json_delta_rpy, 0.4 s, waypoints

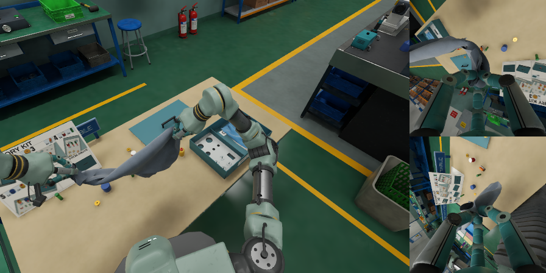R 514 -128 467, 29 48 -83, -88 -20 -43, 0, tips 0 -5 148, 9 5 149, -6 4 149. L 462 228 464, 32 -41 -85, -46 72 -52, 2, tips 0 9 146, 8 -5 146, -7 -4 146. Base. Camera 14 -30 1062, 59 -25 -77, -33 -94 5

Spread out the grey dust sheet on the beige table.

{"right": {"position": {"x": 3.9, "y": -8.3, "z": 44.6}, "rotation": {"roll": -3.3, "pitch": 6.9, "yaw": -9.4}, "grip": 0.06, "thumb": {"thumb_x": 0.0, "thumb_y": 15.6, "thumb_z": -8.7}, "index": {"index_x": -19.0, "index_y": -10.5, "index_z": -12.6}, "middle": {"middle_x": 18.6, "middle_y": -11.5, "middle_z": -12.7}}, "left": {"position": {"x": -4.1, "y": -6.0, "z": -34.4}, "rotation": {"roll": -3.3, "pitch": -3.3, "yaw": -9.1}, "grip": 0.25, "thumb": {"thumb_x": 0.0, "thumb_y": -27.7, "thumb_z": -20.0}, "index": {"index_x": -32.6, "index_y": 19.4, "index_z": -29.2}, "middle": {"middle_x": 33.2, "middle_y": 18.9, "middle_z": -31.7}}}
